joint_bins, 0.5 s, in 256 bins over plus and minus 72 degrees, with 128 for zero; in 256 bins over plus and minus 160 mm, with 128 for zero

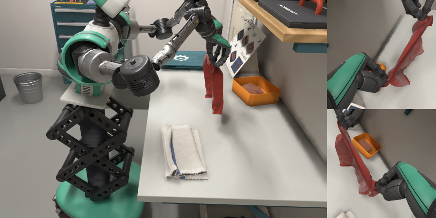R joints 108 48 -73 106 85 -79 29, 526 -105 1102, -2 1 -100, 87 50 -1, 0, tips 13 42 123, 21 49 125, 2 47 124, -13 46 122, -28 49 109. L joints 84 39 -43 105 69 -96 24, 532 113 1105, -1 -1 -100, -87 49 0, 0, tips 13 -40 123, 22 -49 125, 5 -50 126, -13 -47 121, -28 -49 109. Torso joints 220. Base. Camera 370 -1183 1520, -3 86 -51, 100 5 2

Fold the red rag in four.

127 127 127 124 128 129 126 0 128 128 128 128 128 128 128 128 128 128 128 128 128 128 128 128 126 127 124 127 129 126 0 128 128 128 128 128 128 128 128 128 128 128 128 128 128 128 128 50 136 131
